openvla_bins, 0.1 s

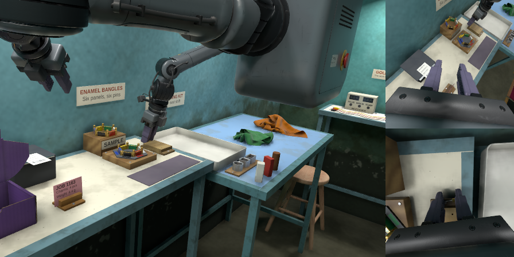R -176 40 1283, -32 87 38, 45 -21 87, 25. L -316 -102 774, -1 45 89, 99 11 -5, 34. Base. Camera 436, 9 -96 -28

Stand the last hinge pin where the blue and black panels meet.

129 125 126 128 128 128 54 128 128 128 128 128 128 92 128 128 128
